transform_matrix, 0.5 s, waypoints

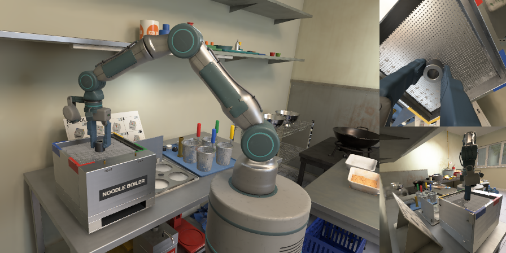R 448 459 242, 0 0 -100, 65 76 0, 37. Base. Camera -539 642 602, 82 -51 -27, -51 -86 6
matrix: -0.761 0.649 0.002 0.448 0.649 0.761 -0.004 0.459 -0.004 -0.001 -1.000 0.242; gripper: 0.037
base: 0.000 0.000 0.000

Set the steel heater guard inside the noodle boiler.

matrix: -0.767 0.642 0.000 0.448 0.642 0.767 -0.006 0.458 -0.004 -0.004 -1.000 0.172; gripper: 0.027
